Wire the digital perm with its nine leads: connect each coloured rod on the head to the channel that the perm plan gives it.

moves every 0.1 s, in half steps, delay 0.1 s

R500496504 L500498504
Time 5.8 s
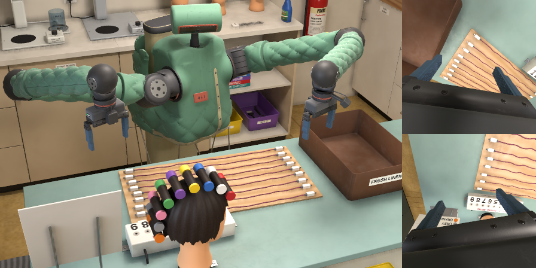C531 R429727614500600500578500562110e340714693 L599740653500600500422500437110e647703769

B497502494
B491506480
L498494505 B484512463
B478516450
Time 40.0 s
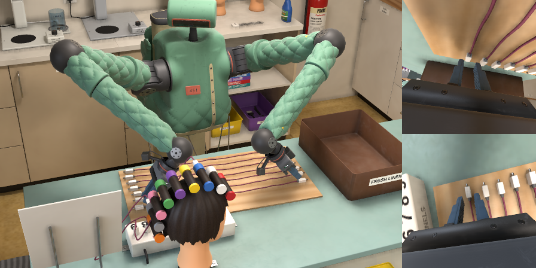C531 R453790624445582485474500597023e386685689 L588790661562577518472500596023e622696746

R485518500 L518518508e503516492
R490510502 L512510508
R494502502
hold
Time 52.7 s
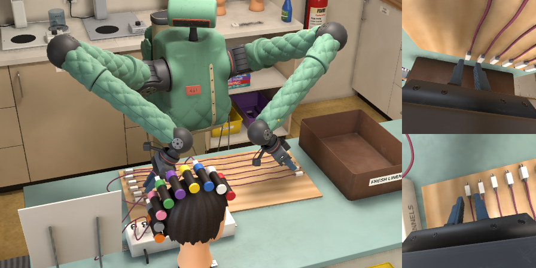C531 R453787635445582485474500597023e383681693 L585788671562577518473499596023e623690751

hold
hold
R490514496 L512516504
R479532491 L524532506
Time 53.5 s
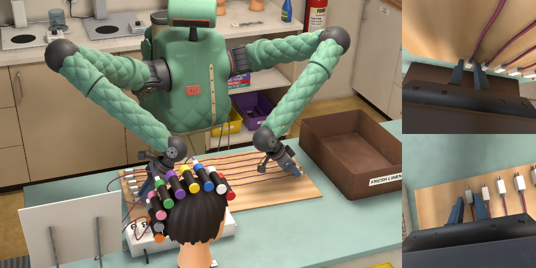C531 R448796633445582485473500596023e381685692 L591796672562577518473499596023e627694751

hold
L503500503
R500498500500500500477 L501500502500502500477
hold
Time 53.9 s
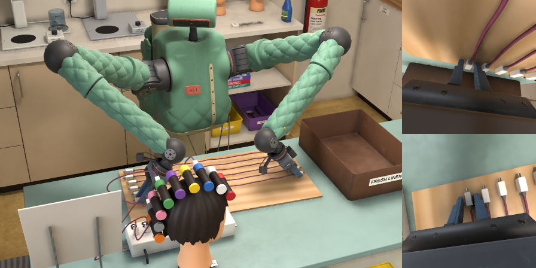C531 R447797633445582485473500596022e380686691 L592797673562577517473500596023e628695751

L501500502500500500500
hold
hold
L501500504
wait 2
R507480506
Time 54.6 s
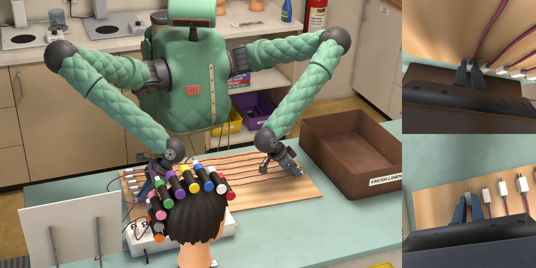C531 R447797632445582485473500596012e380686691 L592797672562577517474500596012e628695751

R512458508e511492500
R520432513498494501500e507484508
R522418517498488501500
R521412520500476500500
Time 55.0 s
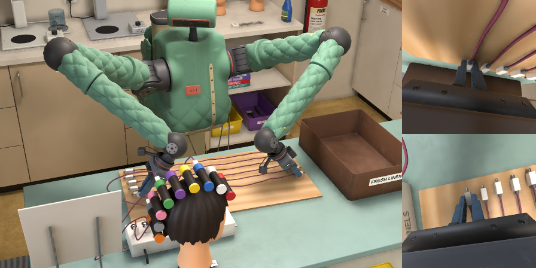C531 R449789633446582483471500596012e380683694 L592797672562577517474500596012e628695752

R521410520500468500500
R520414518501464502500
R522410513501462502500e481484527 L499498503
R522412511500464500500 L489482500
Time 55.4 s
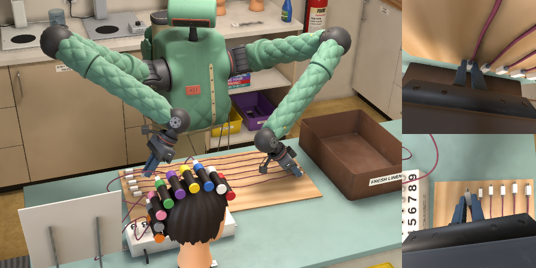C531 R454771637450582472451500587012e375676702 L592797673562577517474500596012e628695751

R521412509500464500500 L476462494e478488487
R520412507500464500500 L458442487e462480481
R522414506500464500500 L440434479e453482474
R528416500500462500500 L422440467e438490458
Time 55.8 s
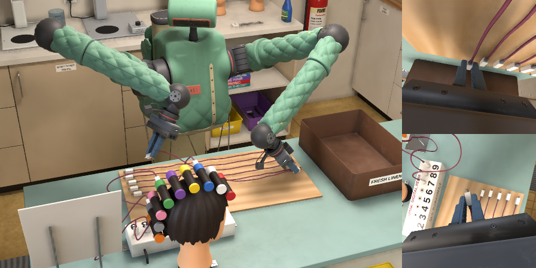C531 R458752638460582460429500570012e369673710 L587790671562577517474500596012e624691751

R535420490498462501500 L414454457498498501500e430500450
R543430478497462499500 L411472452492496507500e439512451
R551438471499462498500 L415482450485492517500e458522459
R557448466500464500500 L420486450479488523500e474524467
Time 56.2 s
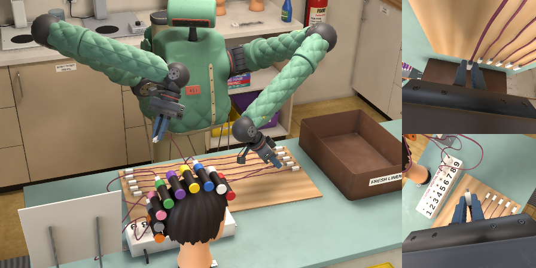C531 R465736636473582450412500548012e366671714 L569780662560578517472501596012e611689743

R562458460500462500500 L420486452477486529500e480526471
R561470454499462498500 L421486454477486529500e482528473
R560478450497462499500 L420486452475486529500e485530474
R559486448497464499500 L420486452475486529500e485530474
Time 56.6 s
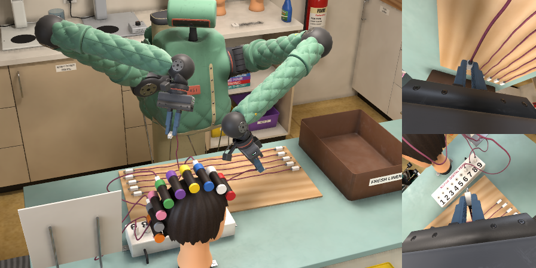C531 R478727626488582445402500521012e370671711 L551777651543590509462509592012e607692739

R559492448499464498500 L421486454475484529500e485530474
R555494450499466498500 L421486454475484529500e483530474
R552494453499468498500 L424486455475486529500e484530476
R547496457500470500500 L424486455475486529500e484530476
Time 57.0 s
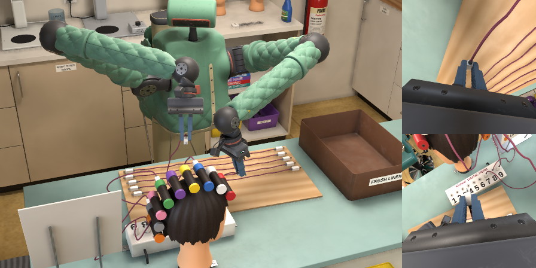C531 R490725614503582443400500495012e376673704 L533775640523597496449515585012e604695735

R545496456498470501500 L423484453475486529500e483532474
R541498458497474499500 L422486456475486529500e481530475
R537502459499478498500 L424488455475484529500
R534506461 L426488455474484528500
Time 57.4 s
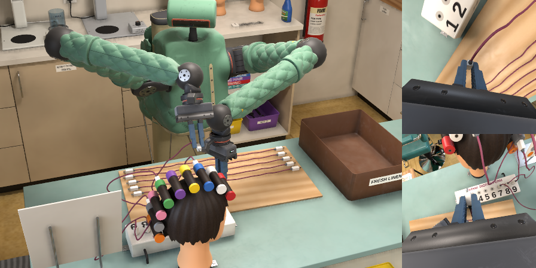C531 R500725604515582445404500474012e381677698 L516772630503598481437517576012e601699732

R532508461 L427488452475486529500e479534474
R528508463 L429488451475486529500e474532474
R521508468 L433490447474486528500e474536474
R514508475 L439494445474486528500e471538471
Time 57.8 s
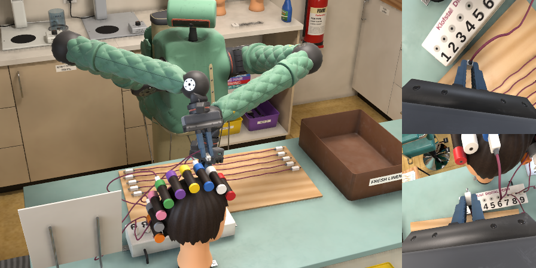C531 R506727596518582446405500469012e389678693 L502771621488593466427515567012e597702728

R509506484 L445496444476486527500e472538473
R503500492 L454496445477488524500e472542473
R503498501 L459496447479488523500e470542473
L467498451483490522500e471540475
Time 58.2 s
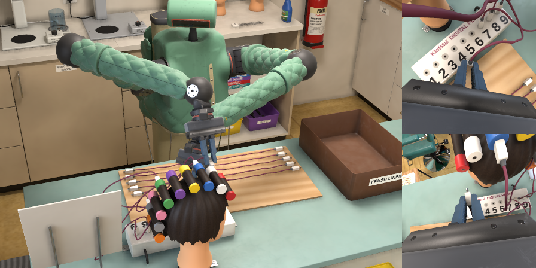C531 R508730590518582446405500469012e392679690 L488770606475581448417509555012e592707724

L474498450482490520500
L478500455483490517500
L479502459484492515500
L482500462489494511500
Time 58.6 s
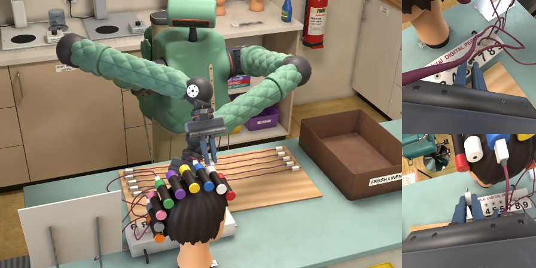C531 R508730590518582446405500469012e392679690 L481770595468570437412503548012e587712720

R501496504500498500500 L484498465493496509500
L488498475
L491500482496498501500e469530482
L494496491e473518487
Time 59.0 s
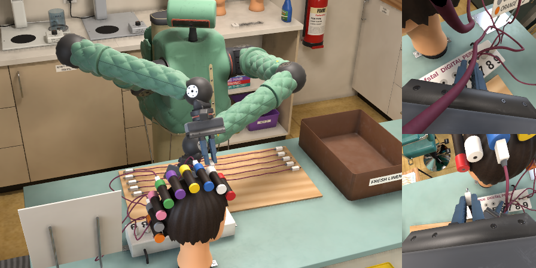C531 R508730590518582446405500468012e392679690 L478771588465565432411500545012e582717717

hold
L503494503500500500500
hold
L501498504
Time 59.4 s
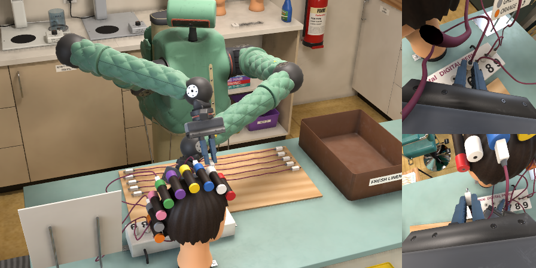C531 R508730590519582446405500468012e392679690 L476771586466564431410500545012e580716717

hold
hold
hold
hold
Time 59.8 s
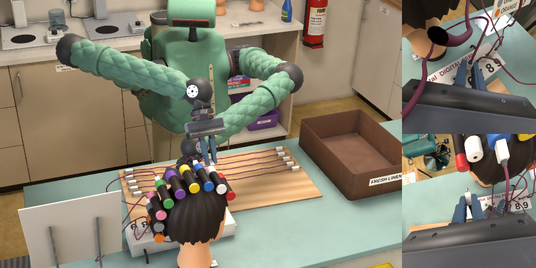C531 R508730590518582446405500468012e392679690 L476771586466564431410500545012e580716717

L501494504
hold
hold
hold
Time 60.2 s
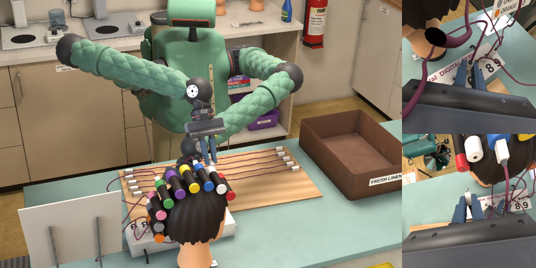C531 R508730590518582446405500468012e392679690 L476771586466564431410500545012e580716717

hold
hold
hold
R506496487 L501510504
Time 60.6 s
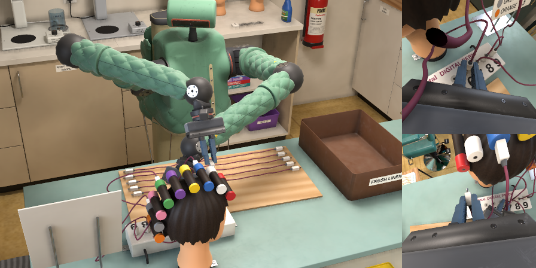C531 R508730590518582446405500468012e392679690 L476771586466564431410500545012e580716717

R510498472 L501526504
R514500466e537522470 L501532502
R513498469 L501528502
R510496472 L500524504
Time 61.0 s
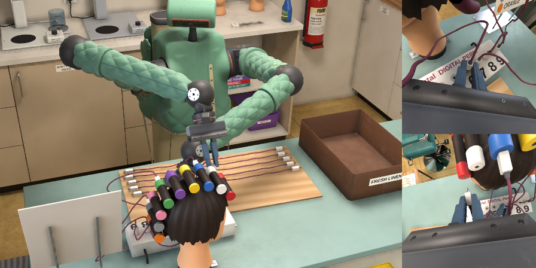C531 R510730585518582446405500468012e396680688 L476776586466564431410500545012e580719716

R509494479 L500518504e487528490
R507494486 L501512504e487526490
R507494491 L500508504e487526490
R503496492 L500508504e487526490
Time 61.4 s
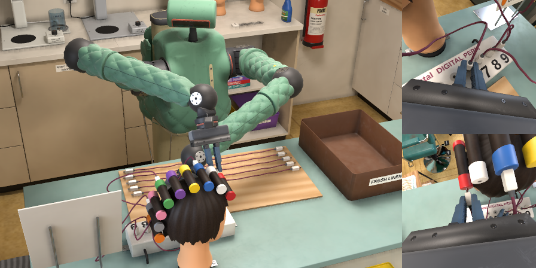C531 R512730580518582446405500468012e400681686 L476781585466564431410500545012e580721716

hold
hold
R504496490 L500512504
R509496484 L500520506
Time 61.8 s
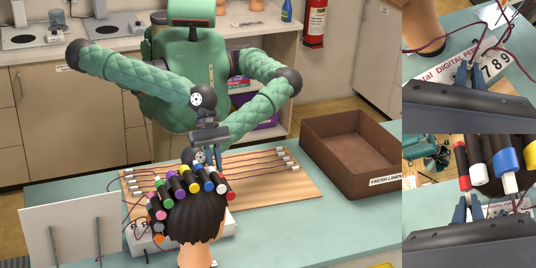C531 R512730579518583447405500468012e401681685 L476781585466563431410500544012e580721716

R509496484
L500516504
hold
hold
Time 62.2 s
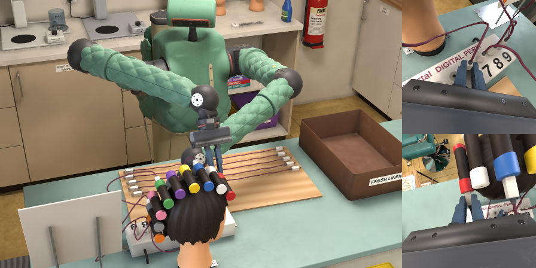C531 R512730578518583448405500468012e403682685 L476783585466563430410500544012e580722715

R502496499 L500500504
R500496504 L500494504
R499496507
hold
hold
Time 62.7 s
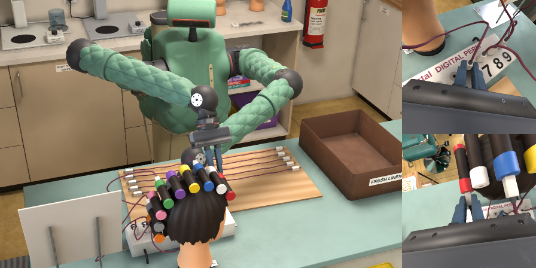C531 R512730578518582446405500468012e401681685 L476783585466564432411500545012e580722715

R500496506500500500511 L502494506500500500511
hold
hold
hold
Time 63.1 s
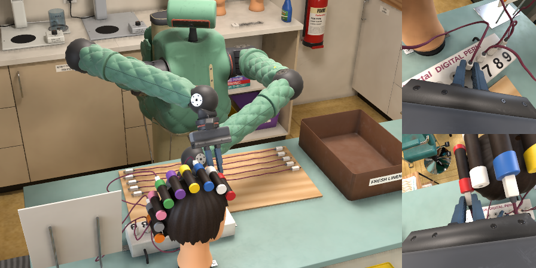C531 R512730578519582446405500468022e401681686 L476783585465564432411499545023e580722715

hold
hold
L504492511
L510480526
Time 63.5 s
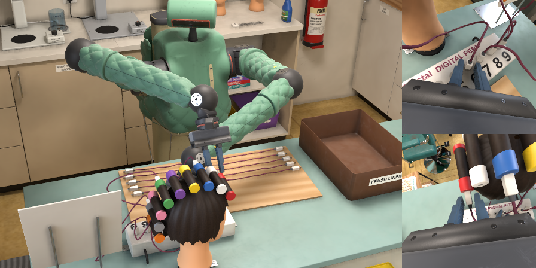C531 R512730578519582446405500468023e401681686 L476782586465564432411500545023e580722716

L519472542502502495500e518486508
L526472554512508487500e517480510
L529478562518512480500
L531486565522514474500
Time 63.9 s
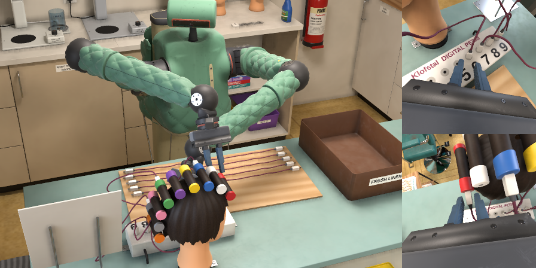C531 R512730578519582446405500468023e401681686 L481778595468570436412503548023e585715719

R499488507 L531494567522514474500
R495472519 L534496568524514473500
R485460538500502500500e487498505 L537496569524514473500e504490505
R469458558500506500500e469494515 L538492567524514473500e500488504
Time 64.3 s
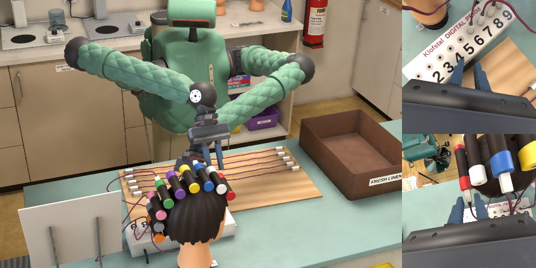C531 R511727581518582446405500468023e400680687 L488777608477584451419511558023e590710723

R452468569500514500500e462488524 L543492565523514471500e501492504
R444484570500526500500e466484529 L546498561524514473500e501496502
R445498567501534502500e476482525 L550498555524514473500e498496501
R445502567501538502500e478482526 L555498551524514473500e496496500
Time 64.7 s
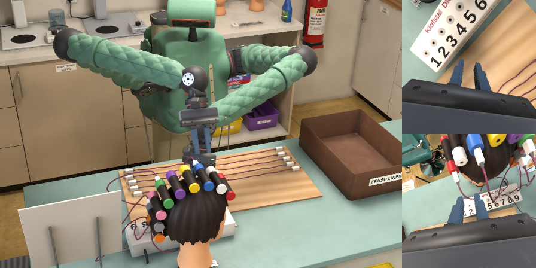C531 R502722593513582444402501479023e390676694 L496776620489593466427516567023e593703726

R443504568501538502500e479482528 L558500552526514472500e494496500
R441502569500538500500e481484527 L558500552524514473500e493496499
R440500570500538500500e482484525 L558496548523514471500e493496499
R440504570503538501500e483486522 L560498547523514471500e490498497
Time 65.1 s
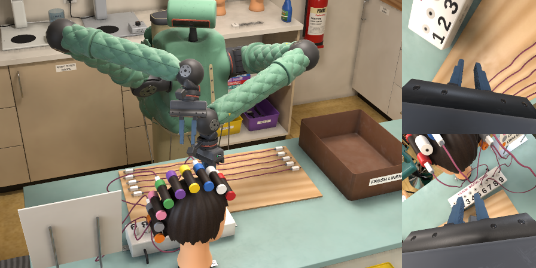C531 R488723609495581442400501510023e382671703 L510776632507598484440517578023e594699729

R441508569503538501500e487490520 L559500545524514473500e490498497
R441514569501540502500e486492519 L564500546524514473500e490496497
R443518568501540502500e487494516 L561498544523514471500e490496497
R443526566503540501500 L562500546523514471500e488496496
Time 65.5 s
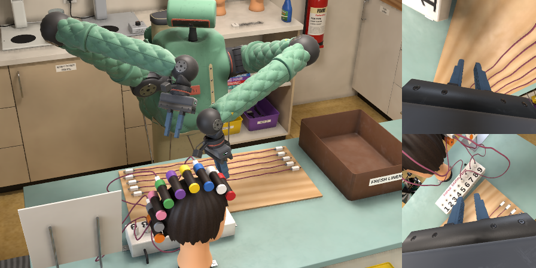C531 R476726623479582446407501537023e376667710 L523777641526596498452515586023e595695731

R445536561503538501500 L559500545524514473500e488496496
R449546555501538502500 L561498544524514473500e490496497
R452556547501540502500 L563500544523514471500e490498497
R460564540500538500500 L563500544523514471500e490498497
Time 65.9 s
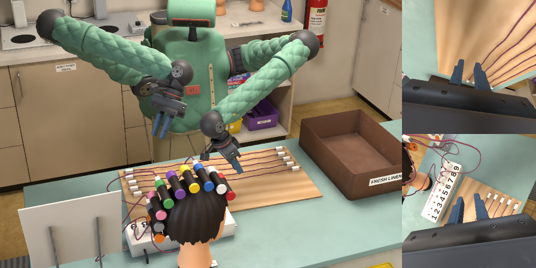C531 R464735635465582454421500561023e371667715 L536777650545588510464508593023e595691733

R465572531500538500500 L566498547520512475500e499494503
R472574522503538501500 L568498550516510481500e515494511
R479578517503538501500 L576500556512506487500e536496520
R481578512500538500500 L582500560e554494532
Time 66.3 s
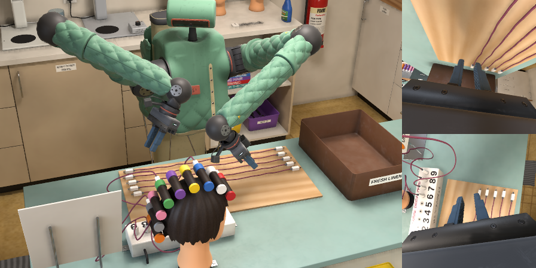C531 R457752641454582467442500581023e372668712 L550777660561578517473501596023e597688736

R481578512500538500500 L587502562e567492542
R483578511500536500500 L585506561e568500541
R487578510500530500500 L580514554e565506538
R488574507500520500500 L572522544e552514528
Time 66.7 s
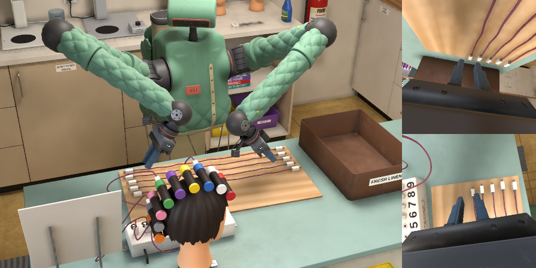C531 R453769643446582481466500594023e377671705 L569779673562577517473500596023e612684747

R491568506500512500500 L562526536e542518520
R495556504e513536462 L547526526
R497542503e500544463 L533524519
R497528503e494544470 L522518511
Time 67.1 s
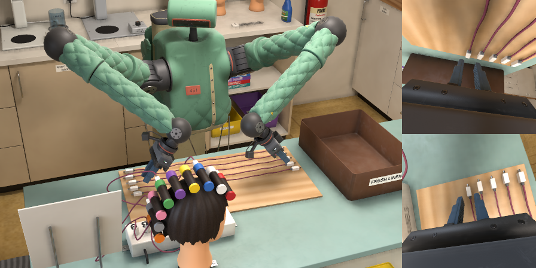C531 R451783643445582485474500596023e380677698 L580784679562577517473500596023e623686754

R499516503e499532477 L513510506
Re504518483 L506502504
hold
hold
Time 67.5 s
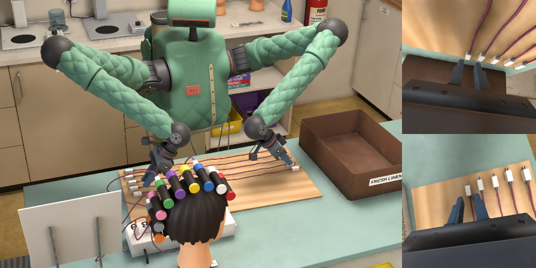C531 R451787643445582485473500596023e377683695 L583788680562577518473500596023e625687754

hold
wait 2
L500498500
hold
L501498502
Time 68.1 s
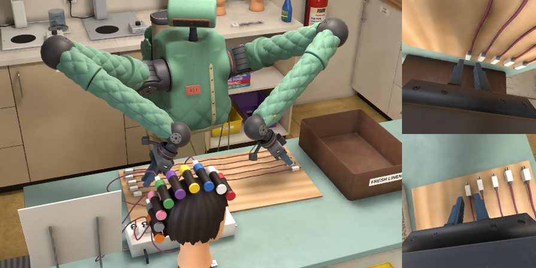C531 R451787643445582485473500596023e377683695 L583788680562577518473500596023e625687754

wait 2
R488516498 L513514506
R478534494 L525532507
R475538493 L530536510
R480530493 L525530509
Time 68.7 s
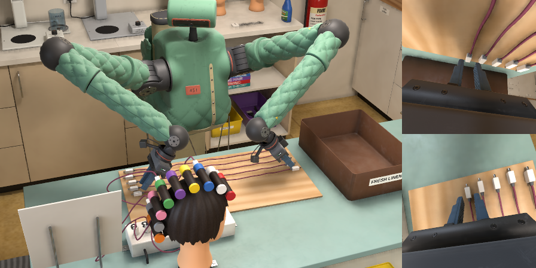C531 R448791642445582485474500596023e376685694 L586791680562577517473500596023e627689754

R484520498 L518520508
R490510502 L511510506
R494504502 L507502506
hold
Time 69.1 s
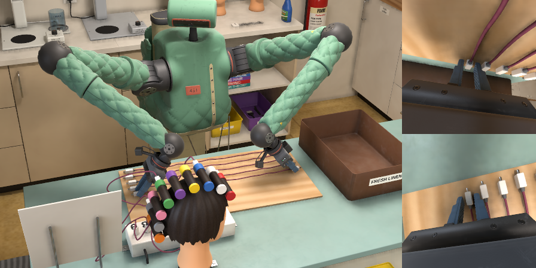C531 R445797641445582485474500596023e374688694 L590796681562577518473500596023e629692755

hold
R501498502500500500477 L501500502500500500477
hold
hold
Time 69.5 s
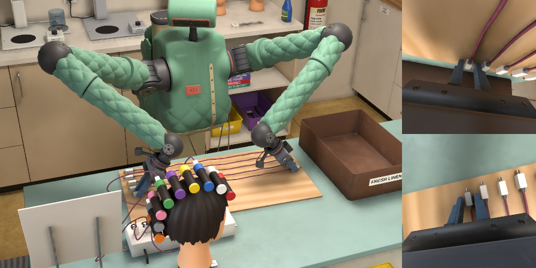C531 R445797641445582485473500596021e374688694 L590797682562576518473500596023e630692755

L501500502
hold
hold
R506480504 L491482499e487498490
R513458506 L479464496e478488489
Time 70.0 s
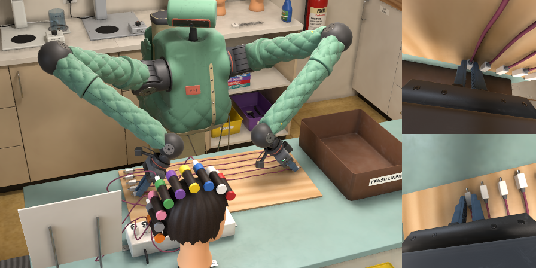C531 R445797641445582485474500596012e374688694 L590796681562576518473500596012e630692755

R517438510498494494500 L461444488e471482486
R519432514494488490500 L447436480e458484476
R516428513491480482500 L430440470e444488462
R513432510489476478500 L423452458498500501500e437498452
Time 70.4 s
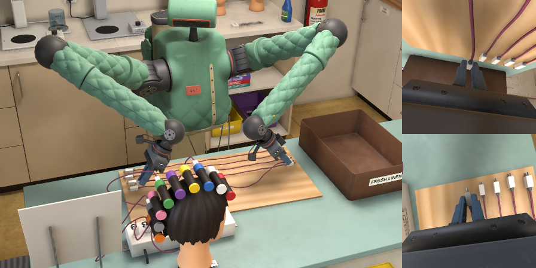C531 R448784643451584479468505594012e371684699 L580785677562577517473500596012e624687753

R504434505487474477500 L423470449494496507500e446510451
R498434501487474477500 L426482446488492513500e459520456
R492436497489474478500 L432488448482490520500e475526465
R484438493489474478500 L435486451480488525500e485526474
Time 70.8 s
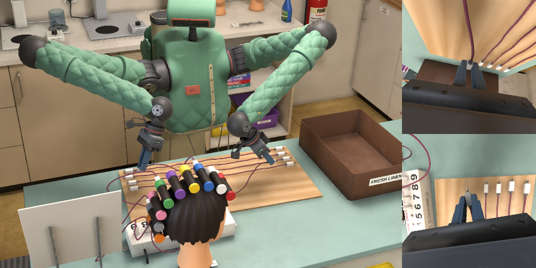C531 R449770643472589463452520585012e354689710 L563779666556582515469503595012e613686746

R478440489487474477500 L435486451478488526500e488526475
R476442484487474477500 L433486452476486527500e488528475
R480450471487474477500 L432486450476486527500e488526477
R487458462488474477500 L434488449477486529500e488530475
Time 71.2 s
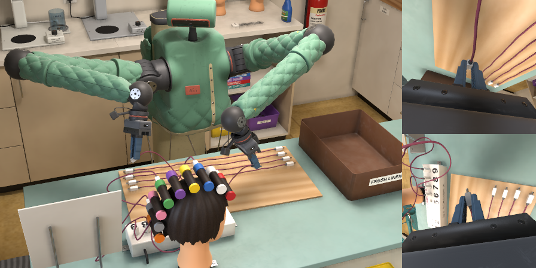C531 R444758640495588452441536572012e335706720 L548777655538592506458511590012e610690742

R495466455488474477500 L434488449477486529500e488530475
R501472450487474477500 L437488450476486527500e488528475
R505478448486474476500 L437486452476488527500e488528475
R509484447486472476500 L436486453476488527500e486530476
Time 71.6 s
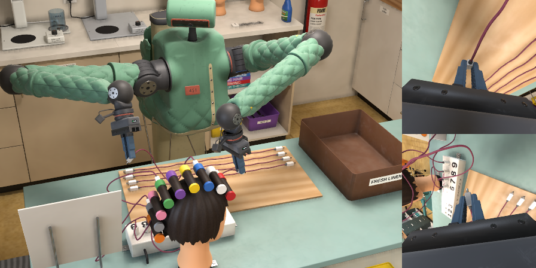C531 R443752629520582446436553556012e326723723 L534775643519598494446516583012e608694738

R510488449486474476500 L436486453476486527500e484530476
R511490446486474476500 L436488453476486527500e483530474
R513494447487474477500 L438488454476486527500e483530474
R515496446488472477500 L436488453476486527500e481530473
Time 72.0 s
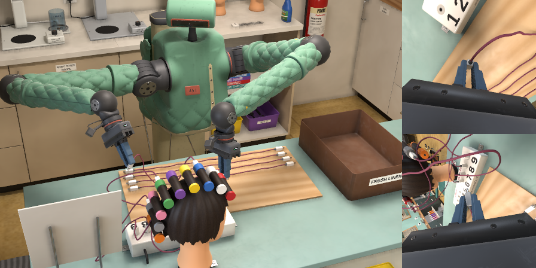C531 R445750616545571445437568537012e323733724 L519772632501598478435517574012e606697735

R517498446488472477500 L437488450476486527500e478532472
R516500448488474477500 L443490450478488526500e478534472
R516500448488474475500 L446492446476488527500e476534473
R514498449486476476500 L448494446476486527500e474534472
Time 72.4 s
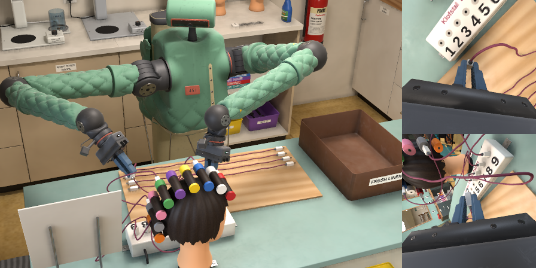C531 R448751604566557451444581518012e324735722 L506770621486592463425514564012e603701731

R512500450487476479500 L455496447477488524500e474534472
R514500454490478480500 L460496449479488523500e474536472
R517500457490478480500 L465496450481490523500e472536473
R517500461490480480500 L470498452482490520500
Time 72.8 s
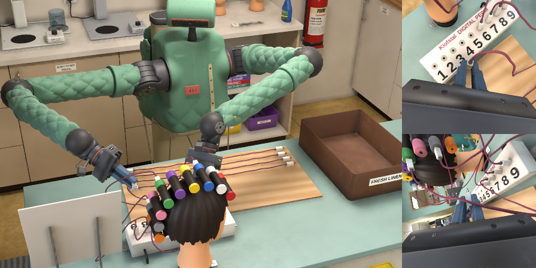C531 R450751592582541460456590502012e328734716 L495770609474581448417509555012e599706728

R516498465491482482500 L473498455481490518500
R517498467491484484500e538494455 L475500458483490517500
R519500467494488490500e545476452 L481498463487492516500
R525500466496494495500e548470453 L484498465488494513500
